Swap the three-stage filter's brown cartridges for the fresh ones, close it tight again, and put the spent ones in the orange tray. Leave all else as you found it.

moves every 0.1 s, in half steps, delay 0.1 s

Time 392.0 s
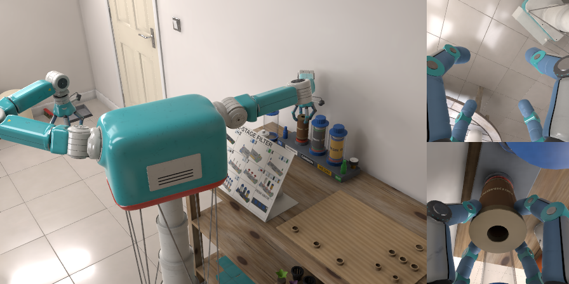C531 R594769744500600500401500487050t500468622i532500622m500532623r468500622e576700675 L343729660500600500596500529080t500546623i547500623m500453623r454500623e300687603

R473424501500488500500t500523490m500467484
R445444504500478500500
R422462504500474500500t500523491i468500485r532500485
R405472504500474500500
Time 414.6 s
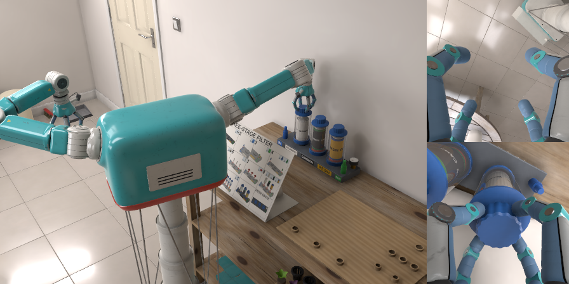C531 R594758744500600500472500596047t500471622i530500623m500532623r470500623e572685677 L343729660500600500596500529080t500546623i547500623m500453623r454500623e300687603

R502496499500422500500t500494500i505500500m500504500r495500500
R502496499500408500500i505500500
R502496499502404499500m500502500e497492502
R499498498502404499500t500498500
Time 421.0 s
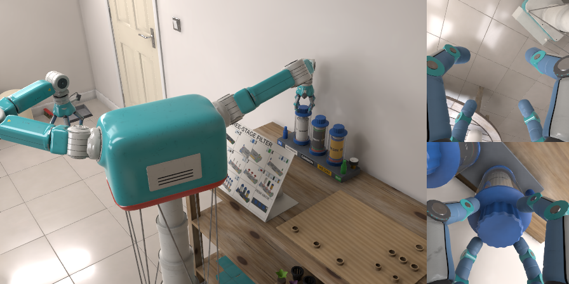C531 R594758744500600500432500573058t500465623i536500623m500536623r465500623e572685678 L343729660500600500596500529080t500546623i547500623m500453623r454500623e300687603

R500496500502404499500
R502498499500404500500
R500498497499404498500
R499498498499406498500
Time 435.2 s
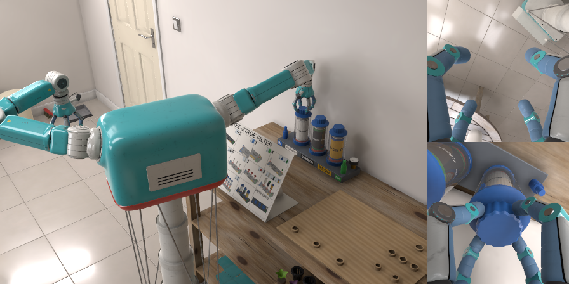C531 R594760744500600500468500595048t500471623i530500623m500532623r469500623e572685678 L343729660500600500596500529080t500546623i547500623m500453623r454500623e300687603

R502498499500410500500t500495500i506500499m500503500
R499498498500408500500i504500500
R499498498499408498500
R500498500499408498500
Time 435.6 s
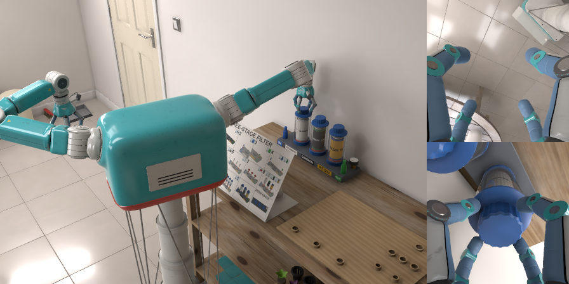C531 R594760744500600500416500554056t500465623i536500623m500535623r465500623e572686678 L343729660500600500596500529080t500546623i547500623m500453623r454500623e300687603

R500498500500408500500t500499500
R502498499500408500500e497496500
R500498497502408499500
R499496498502414499500t500503500i496500500m500496500r504500500
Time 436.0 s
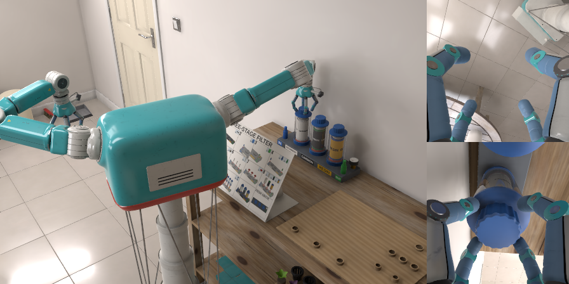C531 R594760744500600500401500488057t500464623i536500623m500535623r465500623e572685678 L343729660500600500596500529080t500546623i547500623m500453623r454500623e300687603

R502498499500444500500t500504500i495500500r505500500
Rt500504500i495500500m500495500
R500498500500500500500t500504500i495500500m500496500r505500500
R499496498500506500500t500504500i495500500m500496500r499500500
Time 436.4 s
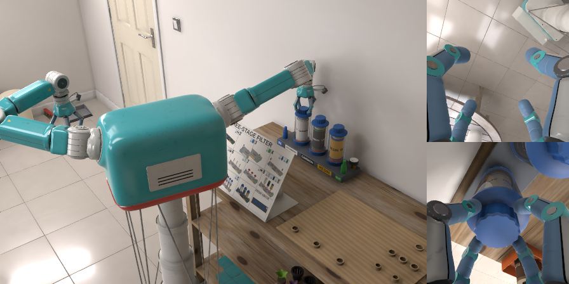C531 R594760744500600500410500456049t500468623i532500623m500531623r468500623e572685678 L343729660500600500596500529080t500546623i547500623m500453623r454500623e300687603

Rt500504500i496500500m500501500r499500500
Rt500503499i494500498m500494498r507500498
R502498499t500515494i478500490m500476490r526500490
Rt500526486i464500477m500461477r540500477
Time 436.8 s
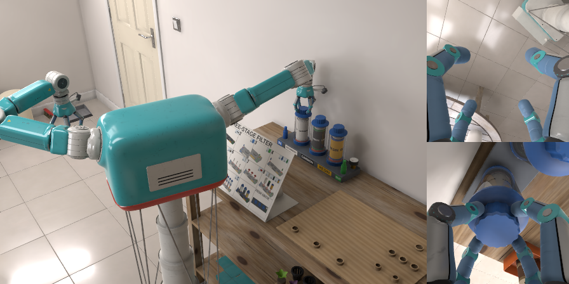C531 R594760744500600500409500458044t500472623i527500623m500530623r469500623e572685678 L343729660500600500596500529080t500546623i547500623m500453623r454500623e300687603

R502496499500504500500t500527485i462500475m500460474r541500474
R500496500500524500500t500525486i464500477m500461475r540500475
R499496498500550500500t500523488i466500479m500463478r538500477
R499496498500574500500i467500480r537500478
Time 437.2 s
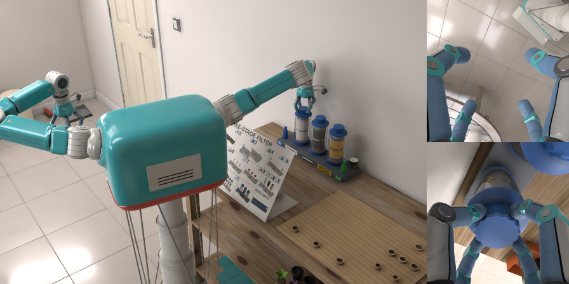C531 R594760744500600500405500470041t500474621i525500622m500528622r471500622e572685678 L343729660500600500596500529080t500546623i547500623m500453623r454500623e300687603

R500496500500592500500t500522489i468500481r537500479
R500496500500600500500m500464479
R503496500500600500500
R503496500500600500500
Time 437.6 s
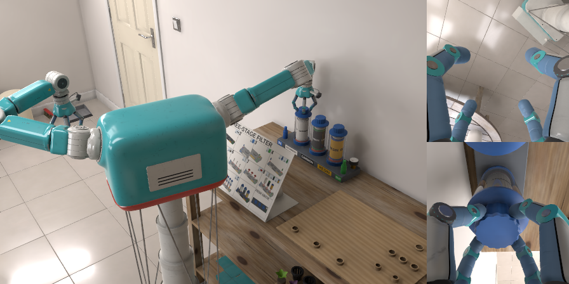C531 R594760744500600500407500537041t500474621i525500622m500528622r471500622e572685678 L343729660500600500596500529080t500546623i547500623m500453623r454500623e300687603

R503496500500602500500
R504496499500602500500t500521490i468501482r536501480
R506496501500596500500t500516493i475501488m500472487r528501487
R506496501500560500500t500506498i491500497m500489497r511500497
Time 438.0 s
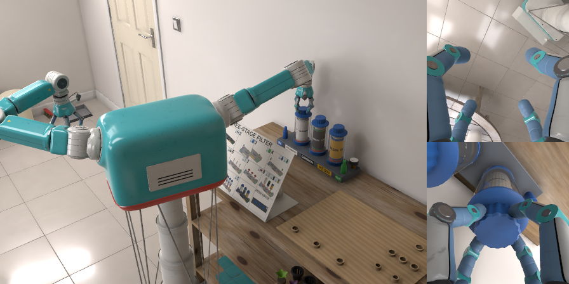C531 R593760744500600500458500591041t500474621i525500622m500528622r471500622e572685678 L343729660500600500596499529080t500546623i547500623m500453623r454500623e300687603

R506496498500522500500t500499500i501500500m500501500r499500500
R506496498500502500500t500498500i501500500m500502500r498500500
R506498498500490500500t500497500i502500500m500503500r497500500
R504498499502458499500t500497500i502500500m500503500r496500500
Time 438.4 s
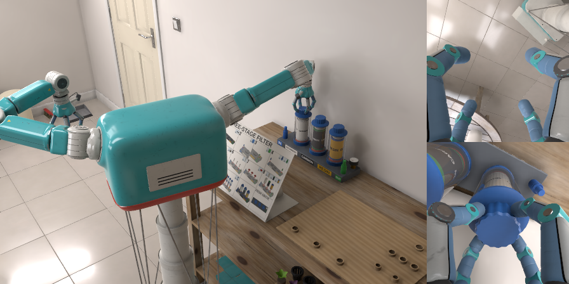C531 R594760744500600500474500597046t500471622i529500623m500531623r469500623e572685678 L343729660500600500596500529080t500546623i547500623m500453623r454500623e300687603

R503498498502426499500t500495500i506500500m500504500
R502498499499410498500t500495501i507500500r497500500
R500498500499408498500i505500500
R499498498500408500500t500498501i502500500
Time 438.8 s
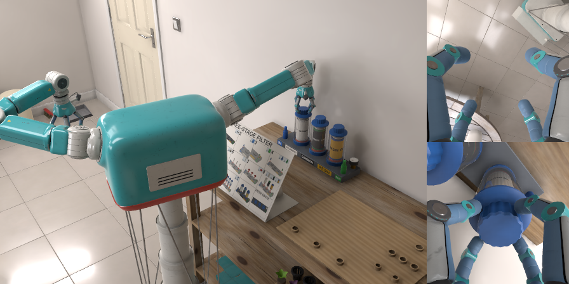C531 R594760744500600500427500569056t500466623i535500623m500535623r465500623e572686678 L343729660500600500596500529080t500546623i547500623m500453623r454500623e300687603

R500498497500408500500e497492502
R502496499500410500500t500499500
R500496500500410500500
R500500497499408498500
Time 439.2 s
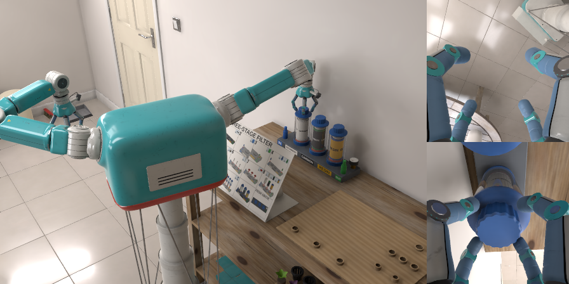C531 R594760744500600500400500507058t500465623i536500623m500536623r465500623e572685678 L343729660500600500596500529080t500546623i547500623m500453623r454500623e300687603

R500498500502414499500t500504500i496500500m500496500r504500500
R499498498500446500500t500505500m500495500
R500496497500480500500t500505500i496500500r504500500
R502496499500500500500t500505500i496500500m500495500r504500500
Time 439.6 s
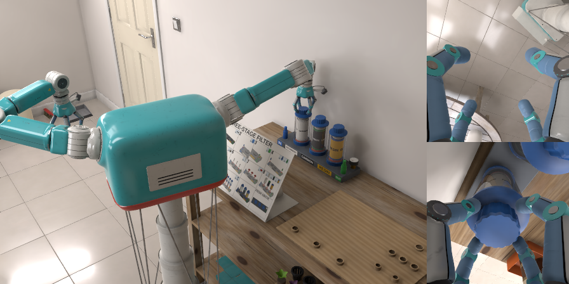C531 R594760744500600500409500458051t500468623i533500623m500532623r468500623e572685678 L343729660500600500596500529080t500546623i547500623m500453623r454500623e300687603

R502498499500510500500t500504500i496500500m500495500r504500500
R500498500500528500500t500503500i496500500r499500500
R502498499500550500500t500506498i492500498m500491497r509500497
R502498499500574500500t500519492i475500489m500474488r527500488
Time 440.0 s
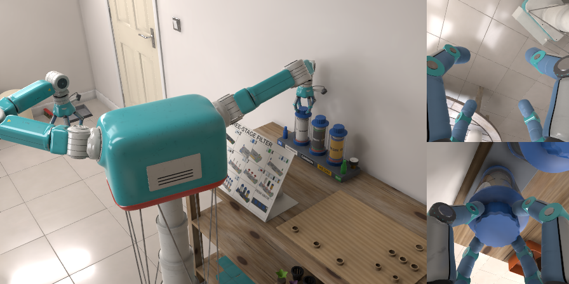C531 R594760744500600500404500472045t500472623i528500623m500529623r468500623e572685678 L343729660500600500596500529080t500546623i547500623m500453623r454500623e300687603

R502498499500592500500t500528485i464500478m500461476r540500477
R502498499500598500500t500525486i467500480m500463478r536500479
R502496499501600502500t500523488i470500483m500466481r533500482
R502496499501600502500t500521490i472500485m500468483r531500485
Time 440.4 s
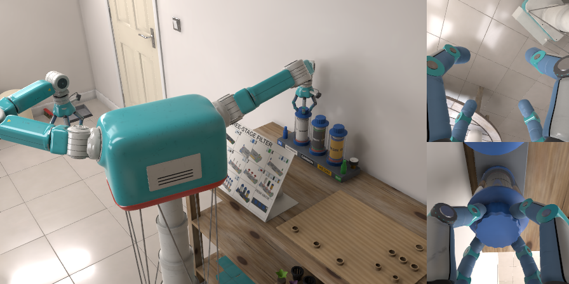C531 R594760744500600500408500539041t500474622i526500622m500528622r471500622e572685678 L343729660500600500596500529080t500546623i547500623m500453623r454500623e300687603

R503496500500600500500t500520490i473500486m500469484r530500485
R504496499500600500500t500519491i474500487m500470485r529500486
R504496499500594500500t500515494i480500491m500477490r522500491
R504496499500558500500t500505499i493500498m500492498r508500498
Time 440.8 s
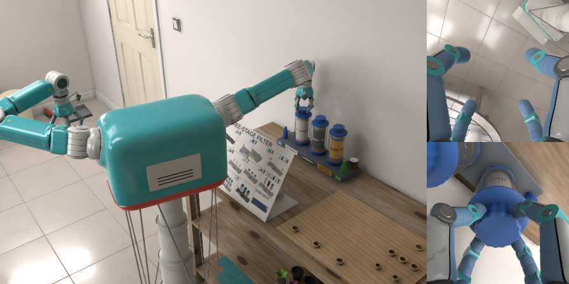C531 R593760744500600500459500591041t500474622i526500622m500528623r471500622e572685678 L343729660500600500596499529080t500546623i547500623m500453623r454500623e300687603

R506496498500522500500t500499500i501500500m500501500r499500500
R506496498502502499500t500498500i501500500m500502500r498500500
R504498499502488499500t500497500i502500500m500503500r497500500
R503498498500458500500t500497500i503500500m500503500r496500500
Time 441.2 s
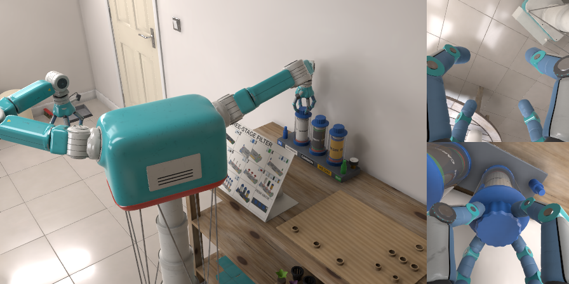C531 R594760744500600500474500596046t500471623i529500623m500531623r470500622e572685678 L343729660500600500596500529080t500546623i547500623m500453623r454500623e300687603

R503498498500428500500t500495500i505500500m500504500r496500500
R502498499500414500500t500495500i506500500
R499498498500412500500i504500500r498500500
R499498498499412498500
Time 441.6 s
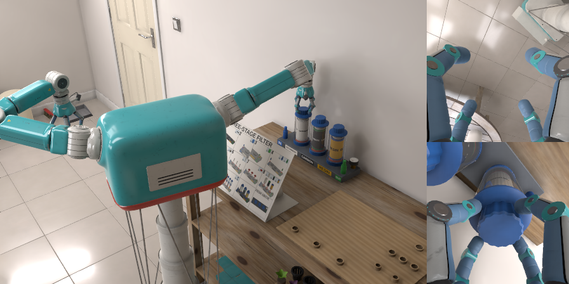C531 R594760744500600500428500570055t500466623i535500623m500535623r466500623e572685678 L343729660500600500596500529080t500546623i547500623m500453623r454500623e300687603

R500498500499412498500t500499500m500501500
R500498500500410500500
R499498498500412500500
R500498497502412499500
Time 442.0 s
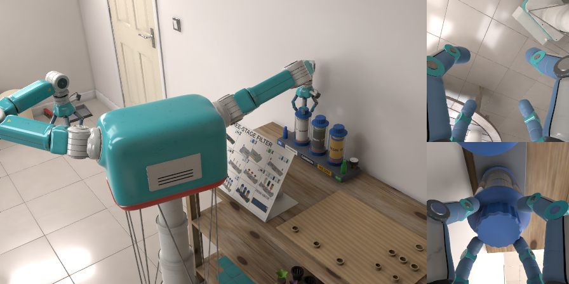C531 R594760744500600500401500510057t500465623i536500623m500535623r465500623e572686678 L343729660500600500596500529080t500546623i547500623m500453623r454500623e300687603

R502496499502418499500t500504500i497500500m500496500r503500500
R500496500500448500500i496500500m500495500r504500500
Rt500504500i496500500m500495500
R502498499500500500500t500504500i496500500m500495500r504500500
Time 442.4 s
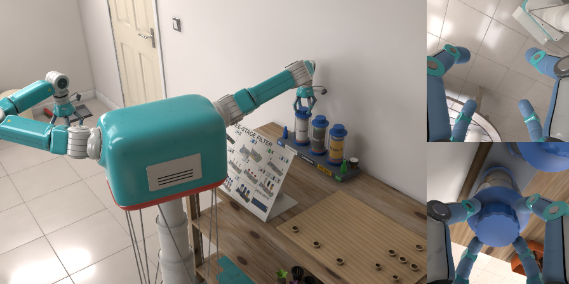C531 R594760744500600500407500463051t500468623i533500623m500532623r468500623e572686678 L343729660500600500596500529080t500546623i547500623m500453623r454500623e300687603

R502498499500508500500t500504500i496500500m500495500r504500500
R500498497500528500500t500504500i496500500m500499500
R502498499500552500500t500501500i499500500m500498499r501500500
R502498499500574500500t500512496i484500494m500481493r517500494
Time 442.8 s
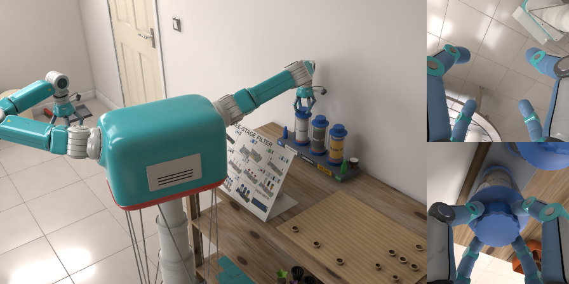C531 R594760744500600500403500477045t500471623i529500623m500530623r469500623e572686678 L343729660500600500596500529080t500546623i547500623m500453623r454500623e300687603

R502498499500592500500t500522489i470500484m500466482r532500484
R502498499501598502500t500526486i465500479m500461476r537500478
R502498499501598502500t500523488i468500482m500464479r534500481
R502496499500592500500t500521489i470500484m500466481r532500483
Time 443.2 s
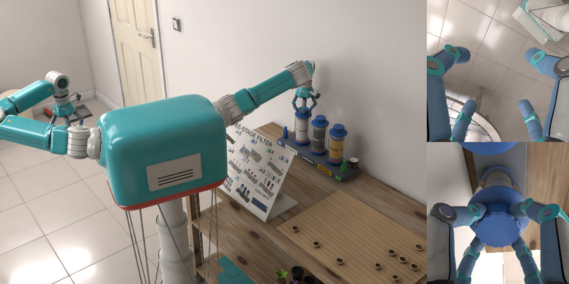C531 R594760744500600500410500543041t500474622i526500621m500528623r472500622e572686678 L343729660500600500596500529080t500546623i547500623m500453623r454500623e300687603

R502496499500582500500t500520490i472500485m500467482r531500484
R504496499500568500500i473500486m500468483r530500485
R504496499500558500500t500519491m500469484r529500486
R504496499500550500500i473500487e495494504
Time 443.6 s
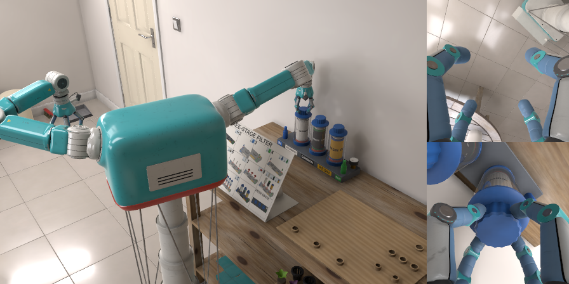C531 R594761744500600500448500585041t500474622i526500622m500528623r472500622e572686678 L343729660500600500596499529080t500546623i547500623m500453623r454500623e300687603

R504496499501540502500i474500487
R504496499500524500500r528500486
R504496499500510500500
hold
